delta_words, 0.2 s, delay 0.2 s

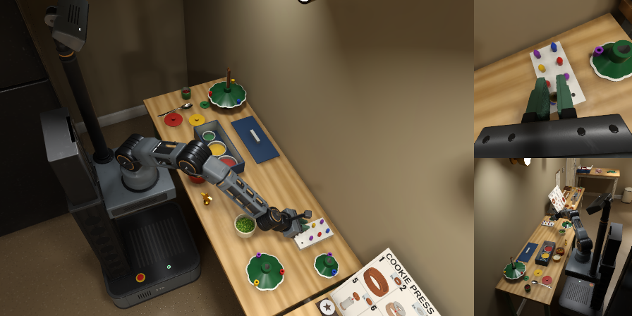R 330 1285 674, 79 59 18, 21 2 -98, 13. Base. Camera 1397, 5 79 61, 100 -6 0

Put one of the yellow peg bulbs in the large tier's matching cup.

R left 43 up 55 away 71 cw 1 tipleft 2 close 5 B500500500
